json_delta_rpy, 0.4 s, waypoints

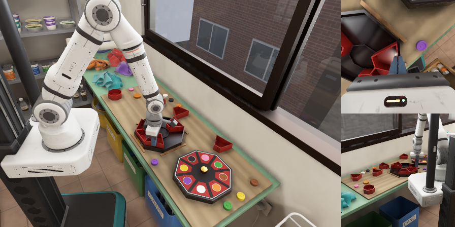R 437 22 883, 0 0 -100, -31 -95 0, 2. Base. Camera 397 -691 1601, 12 79 -61, 99 -10 6

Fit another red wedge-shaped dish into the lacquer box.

{"arm": {"position": {"x": 0.2, "y": 0.3, "z": -8.1}, "grip": 0.00}}
